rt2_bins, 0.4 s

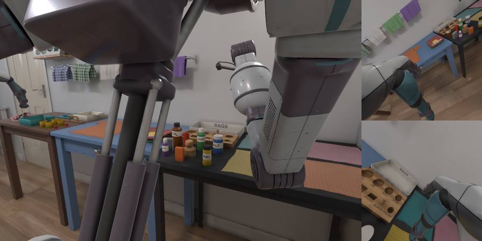R 696 2 999, 6 -9 -99, 99 10 6, 119, tips 21 -14 152, 30 130 154, 6 130 155. L 70 732 1034, 1 0 -100, -100 0 -1, 119, tips 21 14 152, 30 -130 154, 6 -130 154. Base. Camera -241 -165 1120, 86 46 -21, 47 -88 -1

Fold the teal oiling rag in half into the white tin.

0 163 87 109 127 130 129 0 128 128 128 128 128 128 128 128 128 128 128 128 128 128 128 0 128 128 128 128 128 128 128 128 128 128 128 128
